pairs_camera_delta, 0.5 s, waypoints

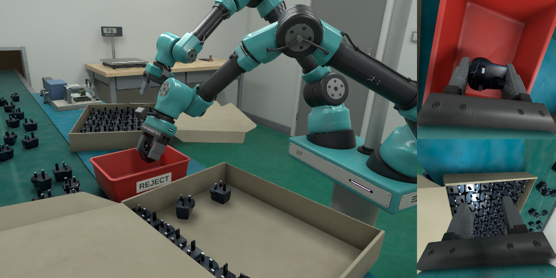R -213 -164 1164, -42 89 19, -78 -25 -57, 50. L -179 38 941, -41 91 -4, -70 -29 66, 52. Camera 464, 3 -94 -34

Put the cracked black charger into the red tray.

R: position x=+0 y=+0 z=+0 | L: position x=-18 y=+56 z=+13 rotation rx=-0.1 ry=+3.5 rz=-1.0 grip=-10
